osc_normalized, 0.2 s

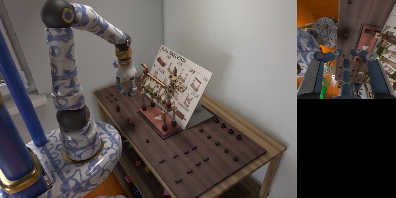R 368 115 222, -1 -1 -100, 88 -48 0, 24, tips 0 -20 146, 17 10 146, -17 10 147. Base. Camera -118 -703 833, 48 66 -57, 78 -62 -6

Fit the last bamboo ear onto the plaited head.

[-0.027, 0.052, -0.250, 0.001, 0.002, -0.082, 0.67, 0.000, 0.000, 0.000, 0.000, 0.000, 0.000, 0.000, 0.000, 0.000, 0.000, 0.000, 0.000]
